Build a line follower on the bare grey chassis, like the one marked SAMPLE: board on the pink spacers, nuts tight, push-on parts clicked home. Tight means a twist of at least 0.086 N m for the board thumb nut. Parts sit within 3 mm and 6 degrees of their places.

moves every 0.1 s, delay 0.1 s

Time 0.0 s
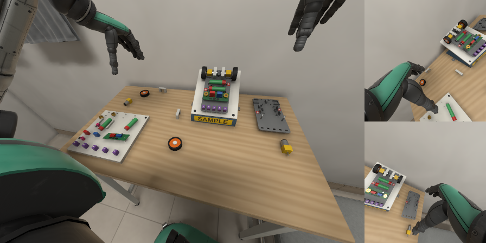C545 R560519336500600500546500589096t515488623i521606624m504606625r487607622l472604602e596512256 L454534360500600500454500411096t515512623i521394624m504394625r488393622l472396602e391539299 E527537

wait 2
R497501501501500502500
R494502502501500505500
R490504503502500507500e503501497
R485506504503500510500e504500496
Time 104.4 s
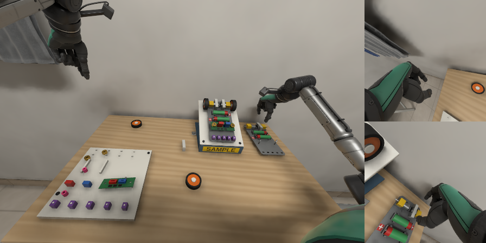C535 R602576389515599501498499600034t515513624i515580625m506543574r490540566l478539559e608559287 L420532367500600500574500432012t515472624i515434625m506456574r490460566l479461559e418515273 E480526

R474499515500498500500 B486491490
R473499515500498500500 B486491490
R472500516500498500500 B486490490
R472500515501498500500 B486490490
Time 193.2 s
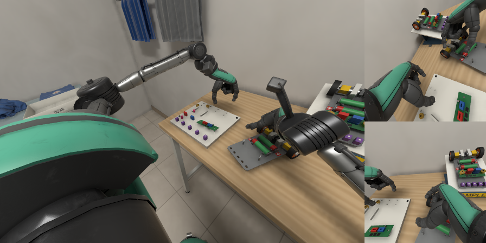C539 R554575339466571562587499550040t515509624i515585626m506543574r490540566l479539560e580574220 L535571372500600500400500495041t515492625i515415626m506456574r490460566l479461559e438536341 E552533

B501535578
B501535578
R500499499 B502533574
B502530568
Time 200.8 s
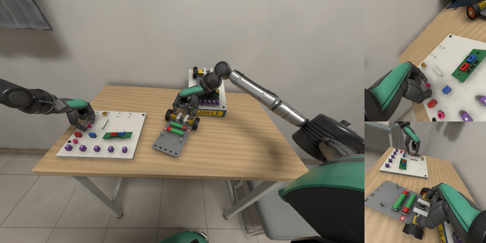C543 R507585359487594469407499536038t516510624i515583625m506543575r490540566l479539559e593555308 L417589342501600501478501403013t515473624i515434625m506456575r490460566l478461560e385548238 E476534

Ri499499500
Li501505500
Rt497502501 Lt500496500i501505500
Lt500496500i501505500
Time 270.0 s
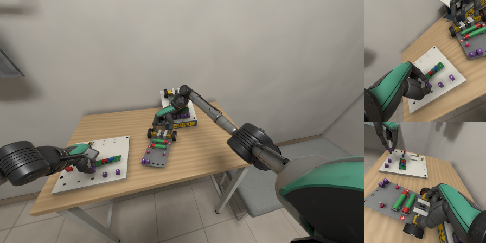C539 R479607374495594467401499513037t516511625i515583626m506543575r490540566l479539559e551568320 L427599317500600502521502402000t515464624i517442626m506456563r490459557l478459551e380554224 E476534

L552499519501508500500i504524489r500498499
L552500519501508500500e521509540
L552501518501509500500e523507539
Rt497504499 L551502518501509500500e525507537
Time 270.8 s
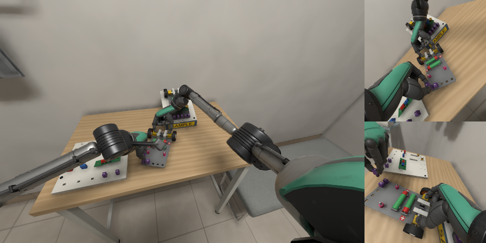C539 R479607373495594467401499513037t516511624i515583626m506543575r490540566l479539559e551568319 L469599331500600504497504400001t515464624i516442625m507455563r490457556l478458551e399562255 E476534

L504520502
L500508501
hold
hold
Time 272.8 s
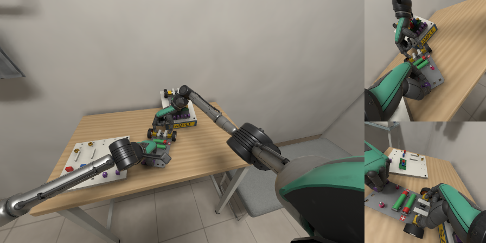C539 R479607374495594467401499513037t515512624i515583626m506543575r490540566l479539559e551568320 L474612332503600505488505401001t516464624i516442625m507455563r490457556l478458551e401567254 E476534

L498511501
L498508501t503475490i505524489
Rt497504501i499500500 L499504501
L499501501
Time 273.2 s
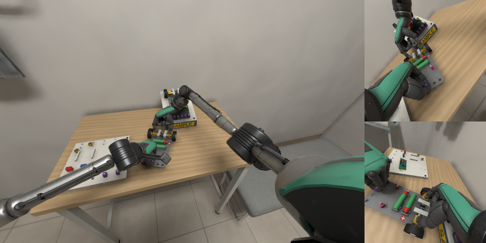C539 R479607374495594467401500513037t515512624i515583626m506543575r490540566l479539559e551568320 L474612332503600505488505401001t516464624i516442625m507455563r490457556l478458551e401567254 E476534

Rt497504500 L499498502
L499498502
L500498501
L500498501
Rt496504500i501500500
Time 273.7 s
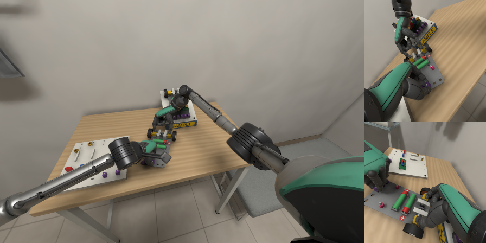C539 R479607373495594467401500513037t516511625i514583626m506543575r490540566l479539559e551568320 L474611332502600503488504401001t515465624i516442625m507455563r490457556l478458551e401567254 E476534

hold
L500500501
L500502501t502481493i504519493
Lt500493498i501507498
Rt496503500 Lt500501500i499500500
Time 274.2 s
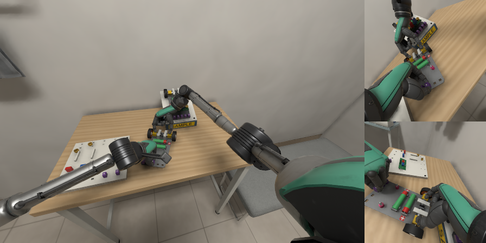C539 R479607373495594467401500513037t516511625i515583626m506543575r490540566l479539559e551568320 L474611332502600504488504401001t516465624i518442626m507455563r490457556l478458551e401567254 E476534

Li498499500
Lt500502500i499498500
Lt500502500
Ri500499500 Lt500506499i499495499m500500502r500501501l500501501
Lt500506500i500494500r500501502l500502504
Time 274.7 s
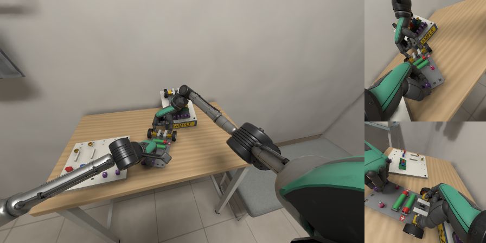C539 R479607373495594467401500513037t516511625i515583626m506543575r490540566l479539559e551568320 L474611332503600504488504401006t515468625i515439626m507455563r490457556l478458551e401567254 E476534

Lt500504500i500496500m500501507r500502506l500501503
Ri499499499 Li500498500m500501504r500501504l501501505
L499499501m500501507r500501507
L499487501m500500505r500501505l501501504e497492503
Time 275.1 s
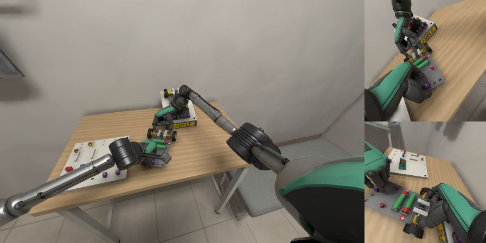C539 R479607373495594467401500513036t516511625i515581625m506543575r490540566l479539559e551568320 L474611332503600504488504401013t515473624i515434626m507457568r490459561l478460556e401567254 E476534

Ri500501500 L496475501m500500505r500501503e494487504
L485468497499497500500r500500502e488485497
L472469492499493500500r500500501l500500501e482486489
L460480488499490501500e478488479
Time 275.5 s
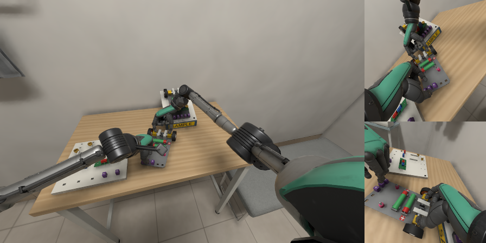C539 R479607373495594467401500513036t516511625i515582625m506543575r490540566l479539559e551568320 L471603331503600504489504401013t515473624i515433625m507457574r490460565l479461559e398563254 E476534

Ri500500501 L453493486498488501500e477492472
Rt495503500 L450499486498488501500e477493468
Rt495503499 L450502485498488501500e479493467
L450503485499488501500e481492466
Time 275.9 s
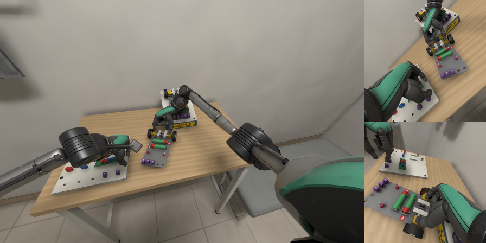C539 R479607374495594467401500513037t516511625i515582625m506543575r490540566l479539559e551568320 L453597325501600503505503400013t515473624i515433625m507457574r490460566l478461560e389559243 E476534

L452506486499488500500t500501500i500499500
L464513490498491500500
L477518494498494501500
Ri501501499 L489514498499497501500
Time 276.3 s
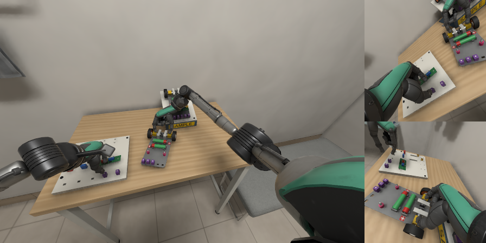C539 R479607374494594467401499513037t516511624i515582626m506543575r490540566l479539559e551568320 L433601319500600501522501402014t515474624i515433625m507457574r490460566l478461560e382556230 E476534

hold
Ri501501500
Rt495504501 L500501501
Ri499500501
hold
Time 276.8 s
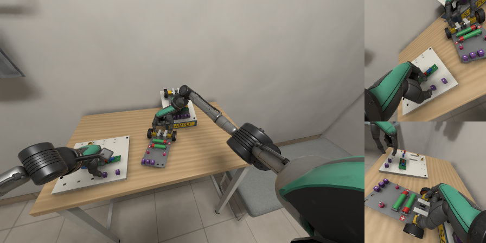C539 R479607373495594467401499513037t516511624i516583625m506543575r490540566l479539559e551568320 L431603318500600501524501403014t515474624i515433625m507457574r490460566l478461560e382557228 E476534

L500506501
Ri500499500 L501515501
Rt496504500 L501520501
Ri500499499 L500519501
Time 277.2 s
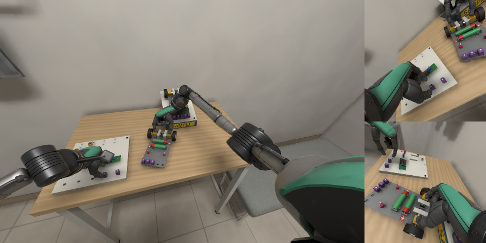C539 R479607373495594467401500513037t516511625i515583626m506543575r490540566l479539559e551568320 L431605318500600501524501403014t515474624i515432625m507457574r490460566l478461560e382558228 E476534

L500514501
L500507501
hold
hold
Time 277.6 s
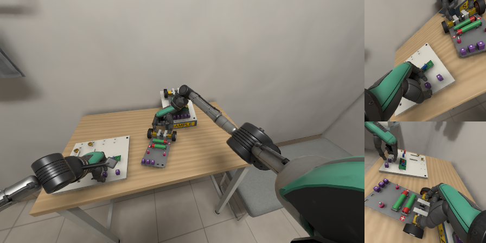C539 R479607373495594467401500513036t516511625i515582625m506543575r490540566l479539559e551568320 L432611318500600501524501403014t515474624i515432625m507457574r490460566l478461560e383560227 E476534

Lt500495500i500505500
hold
Lt500495500i500505500
Lt500496500i500506500
Lt500496500i500505500
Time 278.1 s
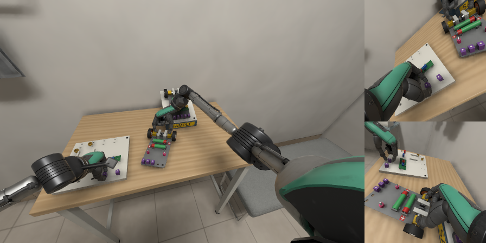C539 R479607373495594467401500513036t516511625i515582625m506543575r490540566l479539559e551568320 L432611318500600501524501403007t515469624i515437626m507457574r490460566l478461560e383560227 E476534

Rt496503499 Lt500496500i501506500
Lt500499500i500502500
Lt501491497i502511496m500500499r500500499l500500499
Rt496503500i500501501 Lt502481493i504520492m500500497r500500497l501500497
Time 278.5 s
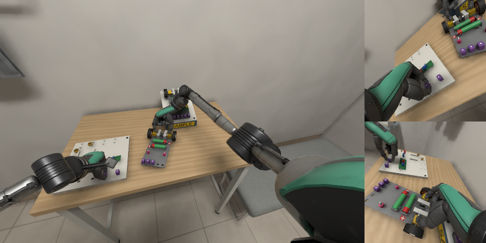C539 R479607373495594467401500513036t516511624i515582625m506543575r490540566l479539559e551568320 L432611318500600501524501403003t515467625i516441626m507457574r490460566l478461560e383560227 E476534

Lt503475489i505525488
Lm500500497r500500497l501499497
Lt503476490i503526488m500500497r500500497l501499497
Lm500500497
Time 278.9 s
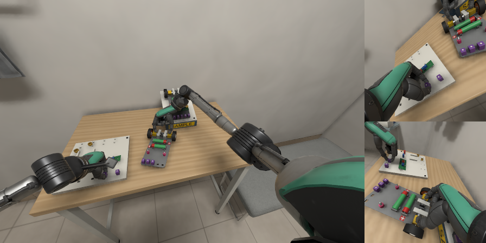C539 R479607373495594467401499513036t516511624i515582626m506543575r490540566l479539559e551568320 L432611318500600501524501403000t515465624i516442625m507457571r490460563l479461557e383560227 E476534

Li505525489m500500497r500500497l500500498
Rt496504501i500502500
L500494501m500500497r500499497l500500498
L500482501
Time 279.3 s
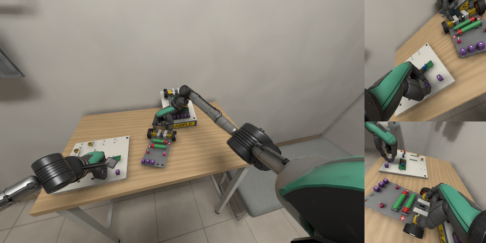C539 R479607373495594467401499513036t516511624i515582626m506543575r490540566l479539559e551568319 L432611318500600501524501403001t515465624i516442626m507456567r490460560l479460554e383560227 E476534

L507471503500501500500i505525488m500500497r500499498l500499498
Ri500499500 L519466507500504500500e501490517
L531472511500507500500m500499498r499499499
L540485514500509500500
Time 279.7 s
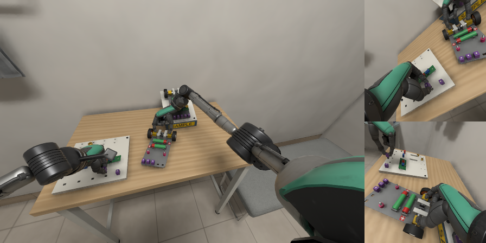C539 R479607374495594467401500513037t516511625i515583626m506543575r490540566l479539559e551568320 L434603318500600501523501403001t515465624i516442625m507456565r490459557l479460552e383557231 E476534

L546495515500510500500
Rt496503499 L548500516500511500500r500499499l500499499
L548501516500511500500e523505535
L548501516500510500500e524502534
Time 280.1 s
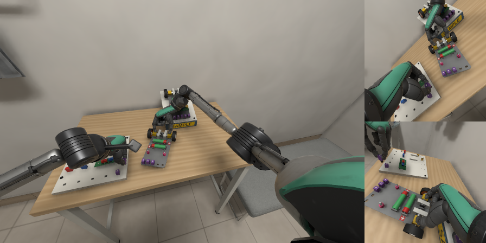C539 R479607373495594467401500513037t516511625i515583626m506543575r490540566l479539559e551568320 L454597324500600502507502400001t515465624i516443625m507455563r490458557l478459551e390560244 E476534

L547504515500510500500
Ri500500499 L544512514501511500500
L534520511501508500500
L520526506500504499500
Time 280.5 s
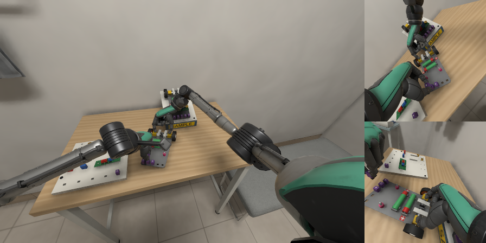C539 R479607373495594467401499513037t516511624i515583625m506543575r490540566l479539559e551568320 L473599330499600502492502400001t515465624i516443625m507455563r490458556l478458551e401562257 E476534

L507523503500501499500
Ri500500501 L501512502
hold
hold
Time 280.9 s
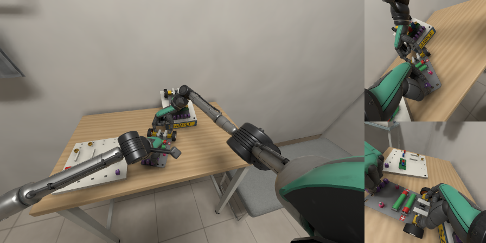C539 R479607373495594467401500513037t516511624i515582625m506543575r490540566l479539559e551568320 L479607332500600502488502401001t515465624i516443625m507455563r490458556l478458551e405565259 E476534

hold
L499503501500499498500
Rt496504501 L499506500499499497500
L499508500
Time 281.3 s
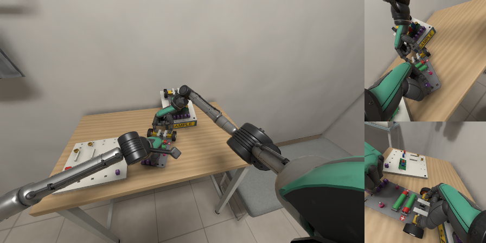C539 R479607373495594467401499513037t516511624i515582626m506543575r490540566l479539559e551568320 L479607332501600502489502401001t515465624i516443625m507455563r490458556l478458551e404566258 E476534

L499509501499500499500
Rt495504500 Lt505475490r500499500
L500503501
L500501501
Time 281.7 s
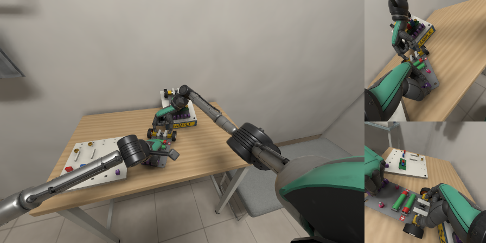C539 R479607373495594467401500513036t516512625i515582626m506543575r490540566l479539559e551568320 L479610331503600501489501401001t515465624i516443625m507455563r490457556l478458551e404567257 E476534

hold
Rt495503500
hold
L500503501
L499507501
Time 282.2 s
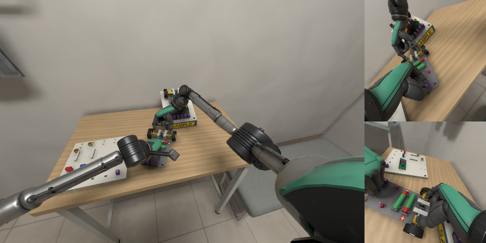C539 R479607373495594467401500513036t516512625i515582626m506543575r490540566l479539559e551568320 L479610331503600501489501401001t516465624i516443625m507455563r490457556l478458550e404567257 E476534

Ri499500499 L499510501500501500500
L498512500e498500498
L498513500499501500500
Rt496503499
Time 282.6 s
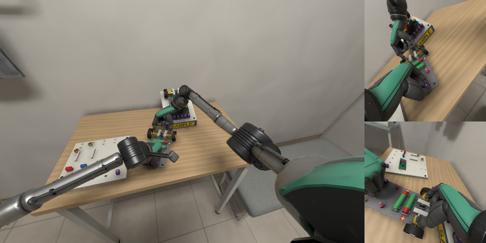C539 R479607374495594467401499513037t515511625i514582625m506543575r490540566l479539559e551568320 L479612332503600502488502401001t516465624i516443625m507455563r490457556l478458550e404568257 E476534

Ri501500500 L498509501t502476490
L498506501
Rt497503500i501500501 L499502501
L499499501
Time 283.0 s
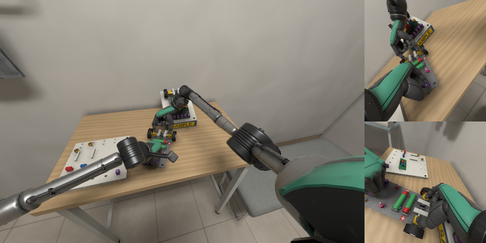C539 R479607374495594467401499513037t515511624i515583625m506543575r490540566l479539559e551568320 L479612332504600502488502401001t516465624i516443625m507455563r490457556l478458550e404567257 E476534

L499498501
L500498501
L500498501
Ri499500500
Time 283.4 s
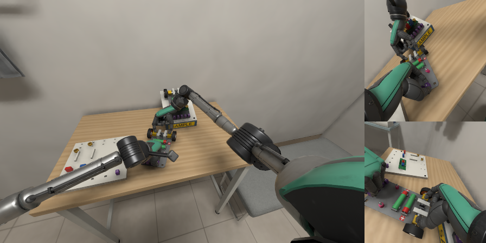C539 R479607373495594467401499513037t516511624i516582626m506543575r490540566l479539559e551568319 L479611331503600501488501401001t516465624i516443625m507455563r490457556l478458550e404567257 E476534

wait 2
L500500501
L500502501t502479492i504521491
Lt501491497i502509497
Lt500501500i500499500
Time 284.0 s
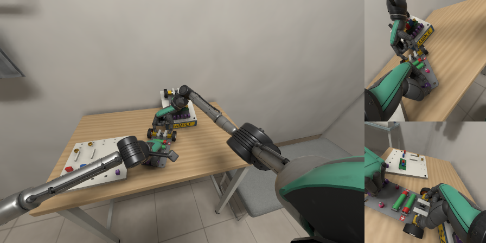C539 R479607373495594467401499513037t516511624i515582626m506543575r490540566l479539559e551568320 L479611331503600501488501401002t516465624i516442625m507455563r490457556l478458550e404567257 E476534

Ri500501500 Lt500501500i500499500
Lt500502500i499499500
Lt500502500i499498500
Lt500504500i499495500m500500501
Lt500505500i500494499m500501505r500500503l500501501
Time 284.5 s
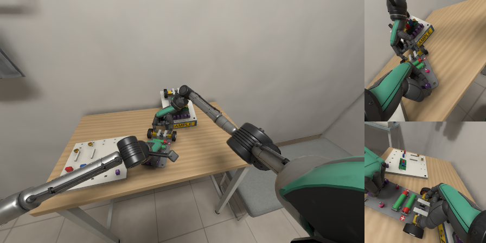C539 R479607373495594467401499513037t516511624i515582626m506543575r490540566l479539559e551568320 L479611331503600501488501401006t516469624i515439626m507455563r490457556l478458550e404567257 E476534

Lm500501504r500502506l501502505
Rt495503501 Lm499501507r500504505l500502504
L499500501r500502505l501501506
L498489501m500500505r500499503
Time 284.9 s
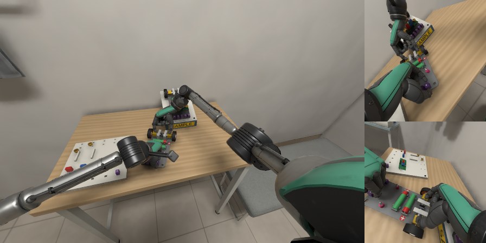C539 R479607373495594467401499513037t516511625i515583626m506543575r490540566l479539559e551568320 L479611331503600501488501401013t515473624i516434625m506457570r490460562l478460555e404567257 E476534

L497474501m500500502r500499503l501500504
L486467498500496500500m500500502r500500502l500500502
Ri500499500 L471469493500491501500i500498500m500500502r500501502
Rt495503499 L457481489500487501500t500494499i500504499m500499501r500501500e475488480
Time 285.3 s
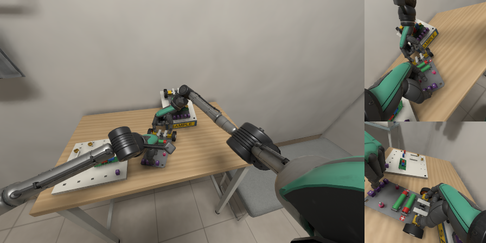C539 R479607373495594467401500513037t516512625i515583626m506543575r490540566l479539559e551568320 L475601330503600501492502400013t515473624i516433625m506457573r490459565l479461559e402564257 E476534

L448492486499485501500t499500500i500499500m500499501r500500501
L444500485499485501500t500495499i500505499m500500499r500500499
L445504485499485502500t500503501i500497501m500500501r500500501
L456511489499487502500t500495499i500504499m500500499r500500499
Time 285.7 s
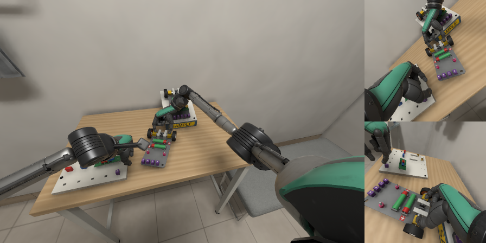C539 R479607373495594467401500513037t516511624i515582625m506543575r490540566l479539559e551568320 L456597325502600502510502401010t515471624i516434624m506456574r490460566l479461559e391560246 E476534

L470519493499491501500t500504501i500498501m500500501r500500501
L484517497499495501500i499499501
Rt496503500
L499502501
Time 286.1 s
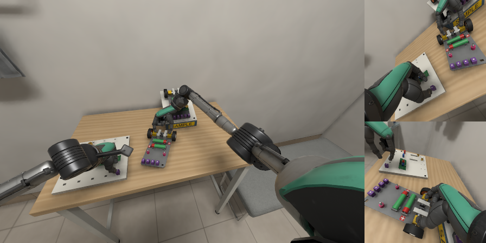C539 R479607373495594467401499513037t516511624i515582625m506543575r490540566l479539559e551568320 L442603321500600501524501403013t515473624i515433626m507457574r490460566l479461559e387561237 E476534

hold
L500501501
L501508501
L501517500e501503499
L500521500
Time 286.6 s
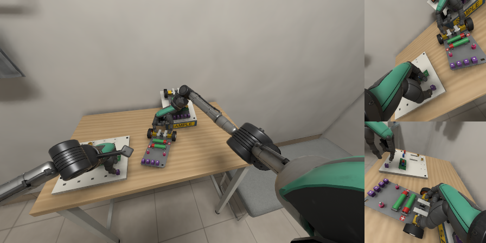C539 R479607373495594467401499513037t516511624i515582625m506543575r490540566l479539559e551568320 L442604321500600501524501403014t515473625i515433626m507457574r490460566l479461559e387561237 E476534

L499518501
L500512501
Rt495503500 L500505501
hold
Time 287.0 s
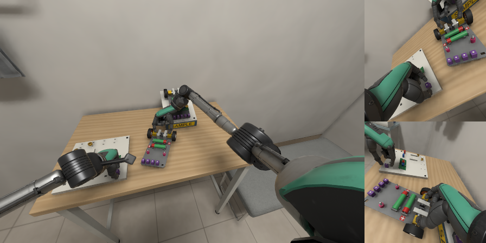C539 R479607373495594467401499513037t516511624i515582625m506543575r490540566l479539559e551568320 L443611321500600501524501403014t515473625i515433626m507457574r490460566l479461559e387563236 E476534

Lt500497500i500503500
Ri499500499 Lt500494500i501507500
hold
Ri500501500 Lt500495500i501507500
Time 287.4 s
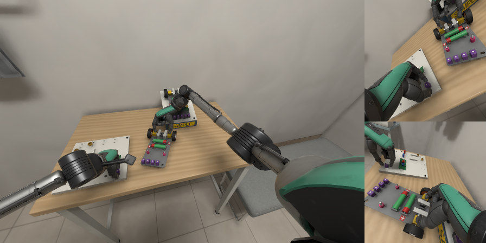C539 R479607373495594467401499513037t516511624i515582625m506543575r490540566l479539559e551568320 L442611321500600501524501403008t515470625i515437626m507457574r490460566l479461559e387563236 E476534

Lt500495500i501507500
Ri500500501 Lt500495500i501507500
Ri500499500 Lt500497499i500505498
Lt501488496i502515494m500500498r500500498l500500499
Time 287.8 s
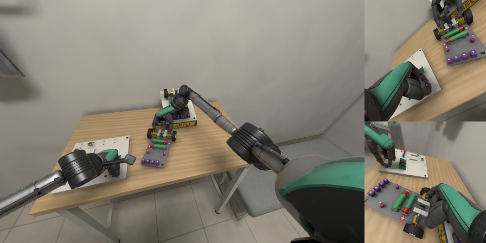C539 R479607373495594467401500513037t516511624i515583625m506543575r490540566l479539559e551568320 L442611321500600501524501403003t515466625i516441627m507457574r490460566l479461559e387563236 E476534

Lt502478491i504523489m500500497r500500497l501500497
Lt503474489i505525488m500500497
Lt503474489i505526488m500500497r500500497
Lm500500497r500500497l500500498
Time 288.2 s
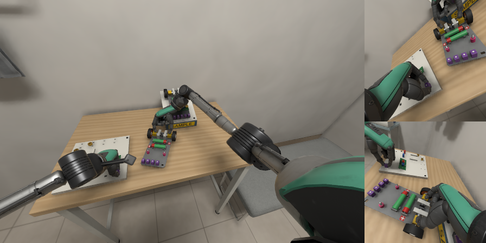C539 R479607373495594467401500513037t516511624i515582625m506543575r490540566l479539559e551568320 L442611321500600501524501403001t515465624i516442626m507457572r490460564l479461557e387563236 E476534

Lm500500497l500500498
Ri501500500 Lm500500497r500500497l500500498
Ri501500501 Lm500500497l500499498
L500500501m500500497r500499497l500499498
L501489501
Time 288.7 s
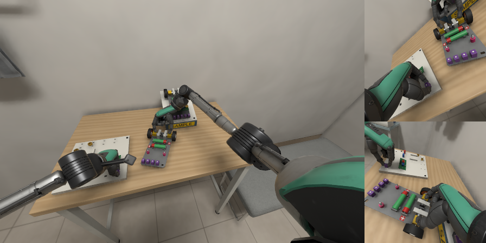C539 R479607373495594467401500513037t516511624i515582625m506543575r490540566l479539559e551568320 L442611321500600501524501403001t515465624i516442626m507456567r490460560l479460554e387563236 E476534

L502476502m500500497r500499498l500499498
Ri499501499 L512467505499503500500
L526466509499506500500
L539477512500510500500m500499498r499499499l500499499e514495531
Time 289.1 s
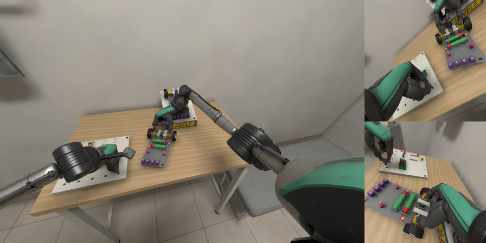C539 R479607373495594467401499513037t516511624i516582626m506543575r490540566l479539559e551568320 L445603321500600501523501403001t515465624i516442626m507456564r490459557l478459552e387561238 E476534

L547491514500512500500e519499533
L551499515500513500500e524502533
L552500515500513500500t502476490r500499499
L550506514500513500500
